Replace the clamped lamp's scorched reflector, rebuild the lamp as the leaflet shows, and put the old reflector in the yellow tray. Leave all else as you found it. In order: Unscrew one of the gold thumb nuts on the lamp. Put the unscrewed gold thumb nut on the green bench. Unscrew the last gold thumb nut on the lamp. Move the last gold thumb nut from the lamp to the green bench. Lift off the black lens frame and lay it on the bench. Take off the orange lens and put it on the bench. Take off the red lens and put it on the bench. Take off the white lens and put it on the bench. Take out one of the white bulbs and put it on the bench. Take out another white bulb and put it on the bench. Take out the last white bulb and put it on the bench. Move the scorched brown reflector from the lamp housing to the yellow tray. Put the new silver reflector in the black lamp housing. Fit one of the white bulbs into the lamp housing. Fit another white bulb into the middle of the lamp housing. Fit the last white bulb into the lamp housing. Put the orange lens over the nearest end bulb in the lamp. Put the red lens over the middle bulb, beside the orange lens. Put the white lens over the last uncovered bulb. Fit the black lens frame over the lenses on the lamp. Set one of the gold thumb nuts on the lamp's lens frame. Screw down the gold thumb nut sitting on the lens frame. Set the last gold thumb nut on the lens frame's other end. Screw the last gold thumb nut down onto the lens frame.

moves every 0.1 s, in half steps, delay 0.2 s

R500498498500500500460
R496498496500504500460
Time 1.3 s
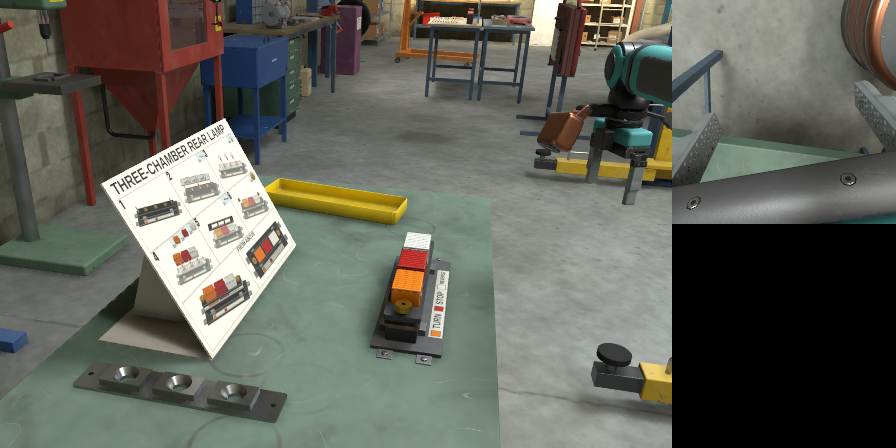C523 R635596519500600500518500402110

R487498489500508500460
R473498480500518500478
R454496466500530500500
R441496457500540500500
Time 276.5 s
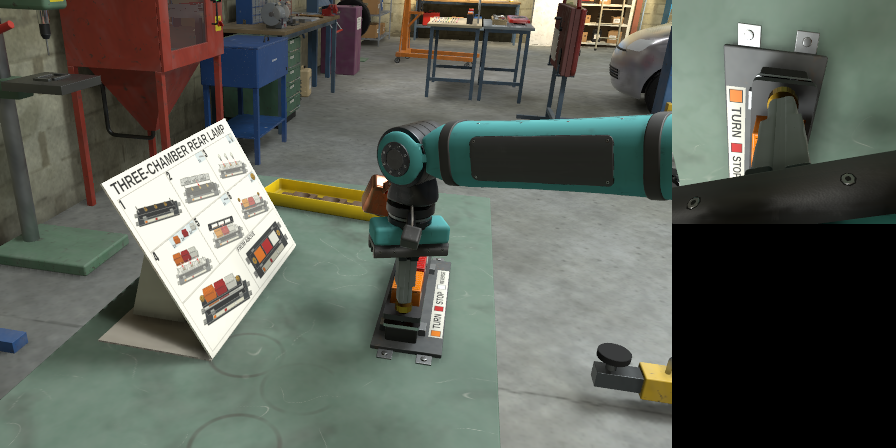C523 R532618452500600500403500477000

R502496498500350500500
R502498500500350502500
R502498500500350502500
R502498500498348500500
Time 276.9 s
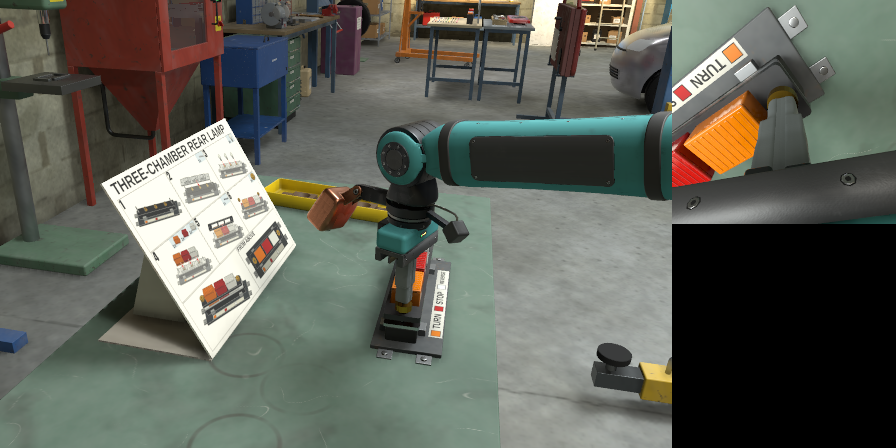C523 R532618452501600500452501412000

R502498498498348500500
R502498498498348500500
R502498498500348500500
R502498498500350500500
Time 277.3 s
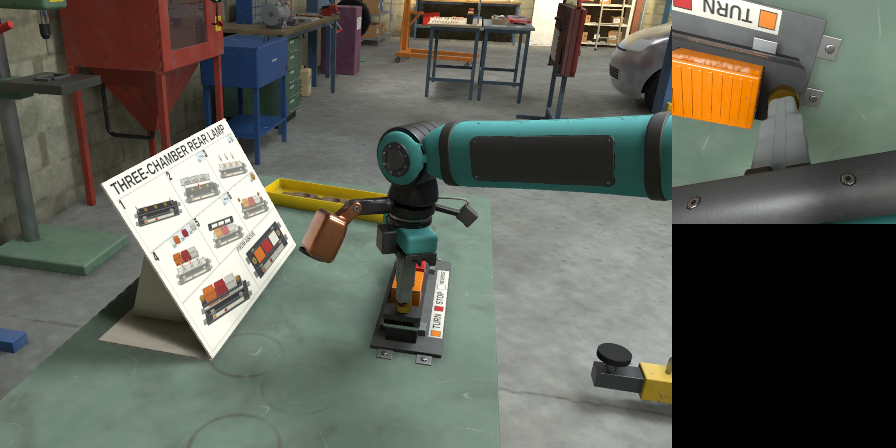C523 R532618452500600500533500406000

R502498498500350500500
R502498500500350500500
R502496500500348500500
R502496500500348498500
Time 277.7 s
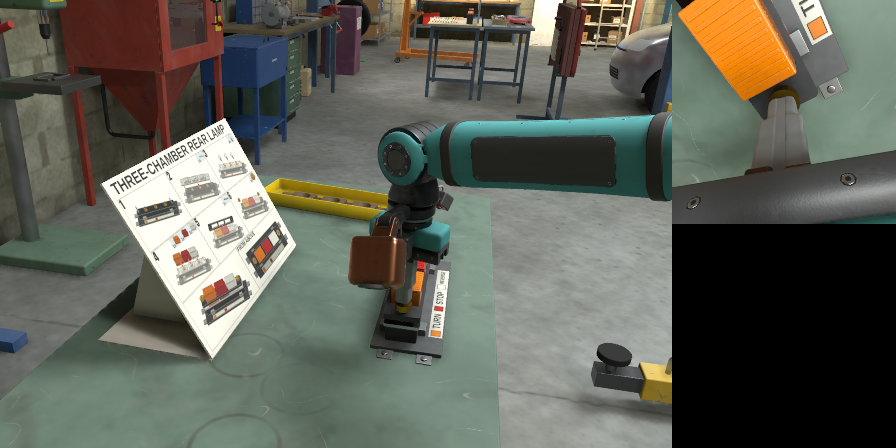C523 R532618452500600500592500461000

R502498498500356498500
R502510498500394498500
R502520498500448500500
R502518498500522500500
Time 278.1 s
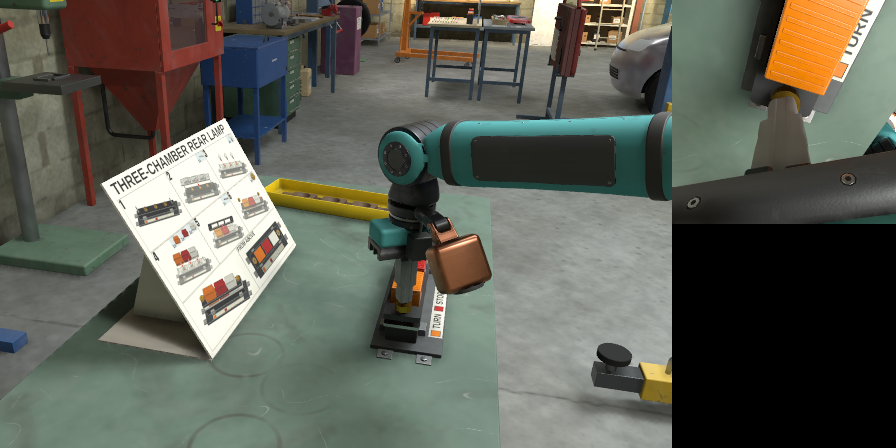C523 R532618452500600500591500540000

R502512498500584500500
R502512498500626500500
R502512498498646500500
R502512498498652500500
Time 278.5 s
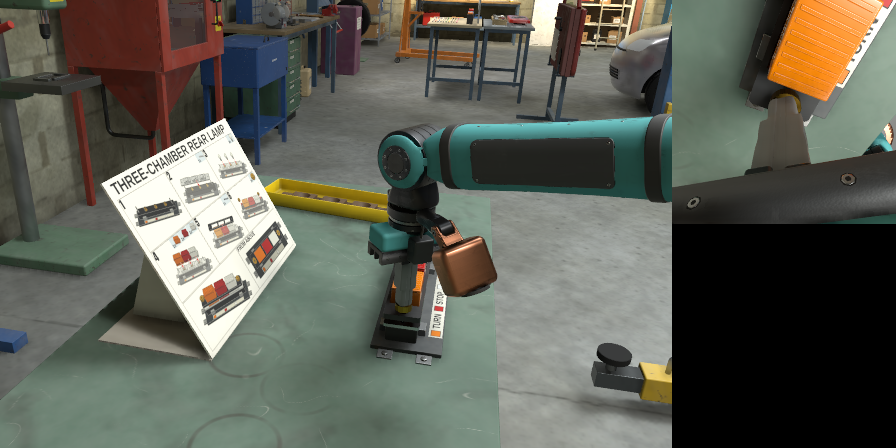C523 R532619452500600500595500531000

R502512498498654500500
R502512498500654500500
R502512496500654500500
R502512496500654500500
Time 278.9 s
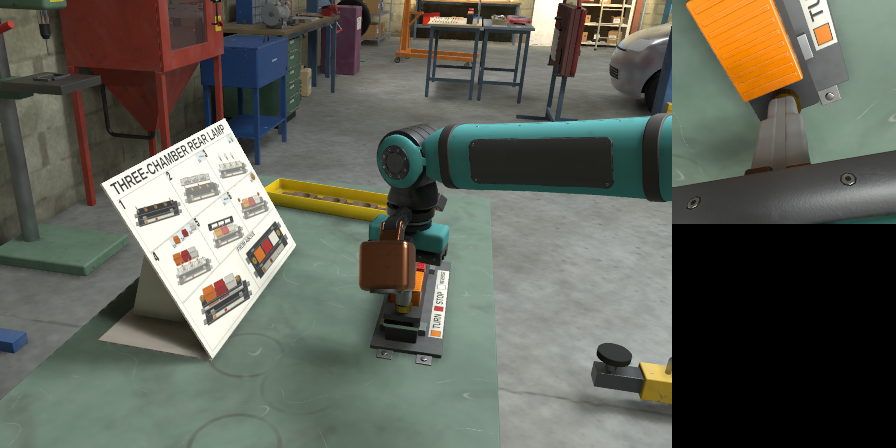C523 R532619452500600500588500452000

R502510496500654502500
R502510496500654500500
R500510496500654500500
R500510496500654500500
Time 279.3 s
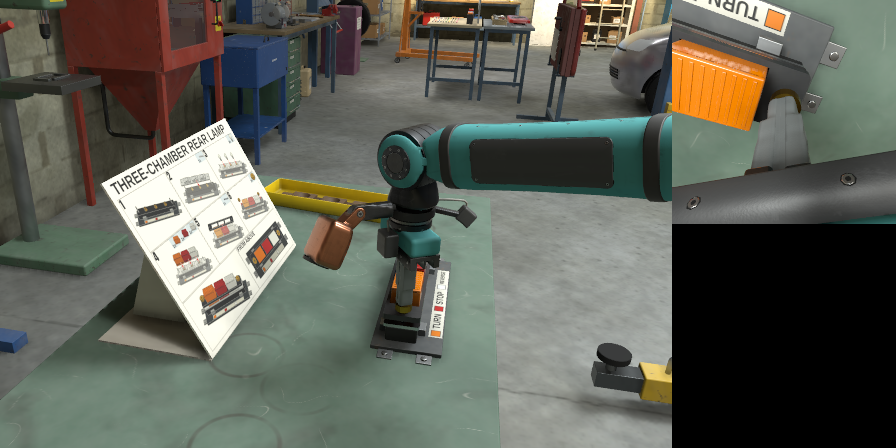C523 R532619452500600500533500406000

R500510496500654500500
R500510496500654500500
R500510498500654500500
R500510498500654500500
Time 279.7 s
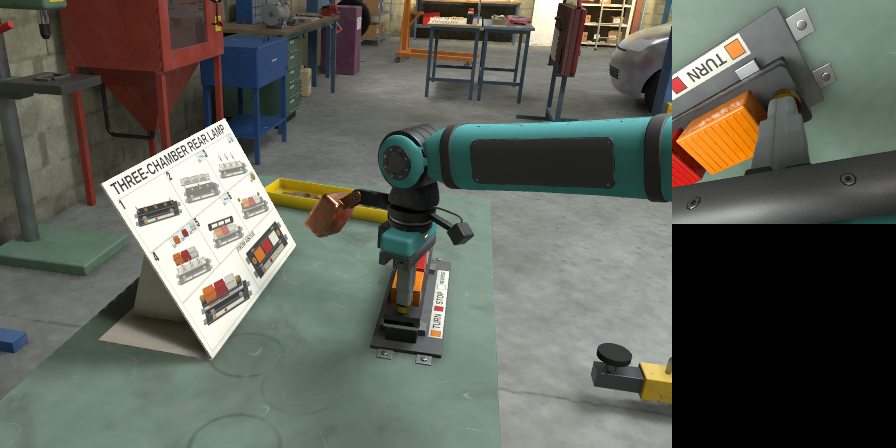C523 R532619452500600500443500418000

R500510498500654500500
R500510498500654500500
R500510498500654500500
R500510498500654500500
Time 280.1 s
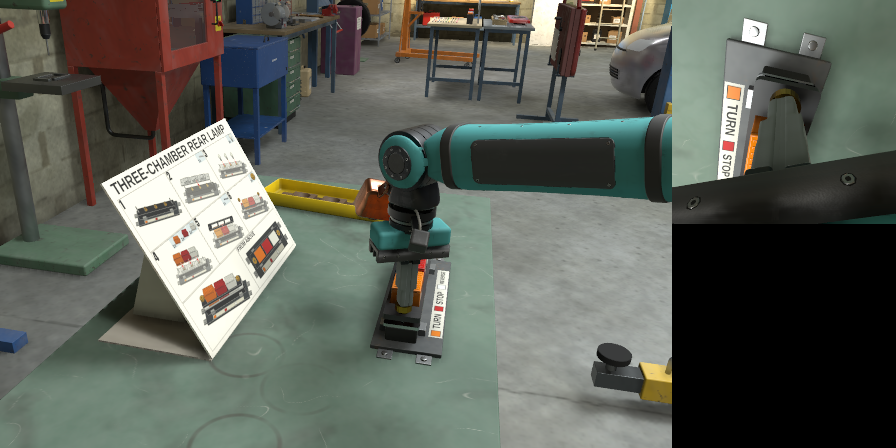C523 R532619452500600500401500487000

R500510498500654500500
R500510500500654500500
R500510500500654500500
R500510500500654500500
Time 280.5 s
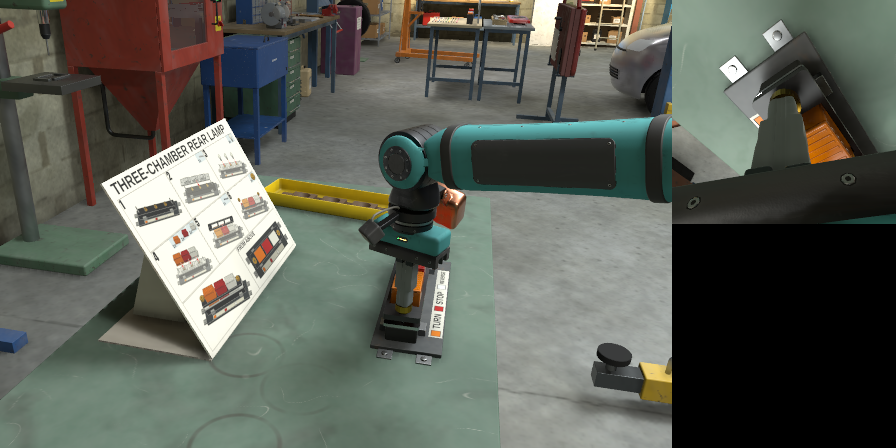C523 R532619452500600500424500565000

R500510500500654500500
R500510500498654500500
R502510500498646500500
R502510500498608500500
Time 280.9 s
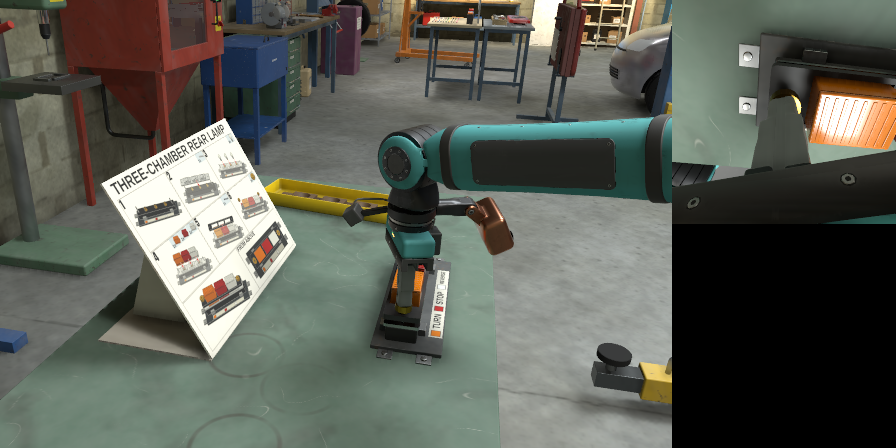C523 R532619452500600501498499600000

R502510500500562500500
hold
R502510498500510500500
hold
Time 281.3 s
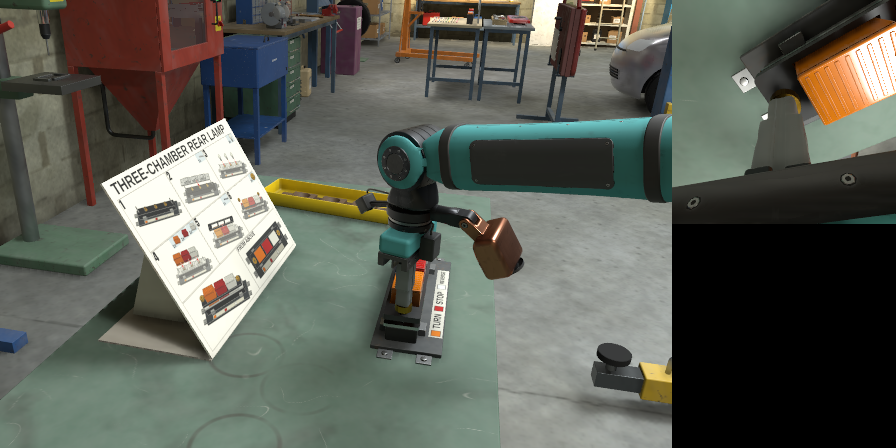C523 R532620452500600500551500586000

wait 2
R502498500
R502490500500494500500
R502488500500454500500
R504488498500410500500
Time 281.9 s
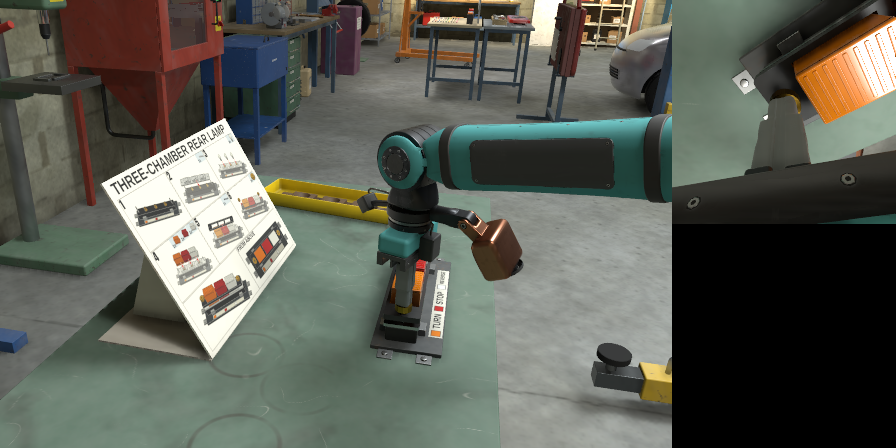C523 R532620452500600500553500585000

R504492498500374500500
R502494498500356500500
R502496498500350500500
R502496498500348500500
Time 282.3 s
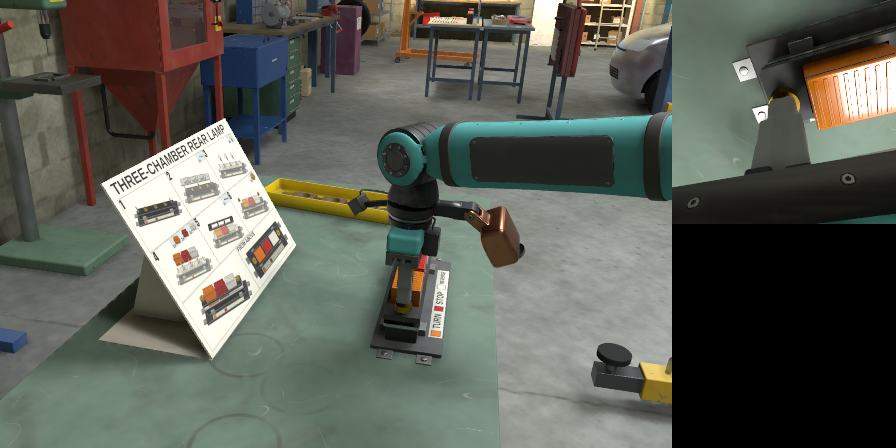C523 R532618452500600500518500598000

R502498498500348502500
R502498498500348502500
R502498498502348502500
R502498498502350502500
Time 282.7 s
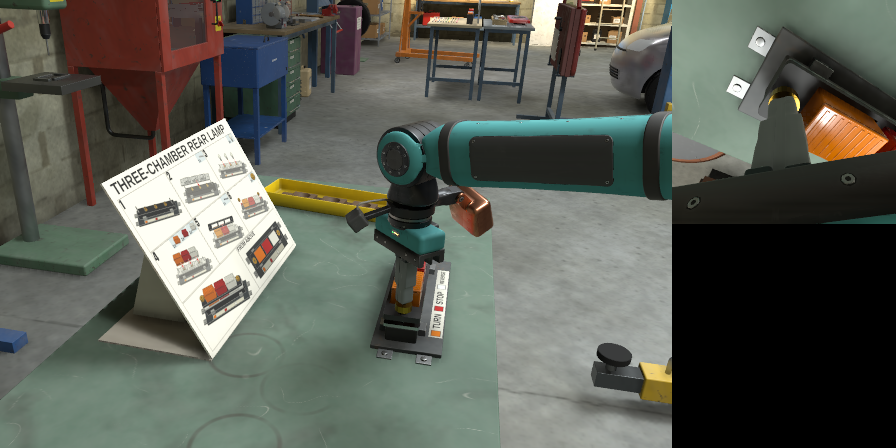C523 R532618452501600499439501580000

R502498498502350502500
R502498498500350500500
R502496500500348500500
R502496500500348500500
